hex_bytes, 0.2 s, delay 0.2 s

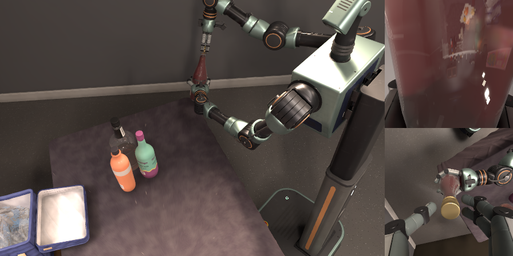R -5 912 1341, -18 98 -10, -7 -12 -99, 39, tips 0 -29 145, 12 27 146, -12 28 146. L -43 1109 1361, -4 10 99, -98 -18 -2, 24, tips 0 25 143, 12 -16 143, -12 -16 143. Camera 1235, -5 74 67, 100 7 0

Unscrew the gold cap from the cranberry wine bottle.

8058087F48087EED12AFD8008008008008008008008008008008008007FF80880CEE4800800800800800800800800800
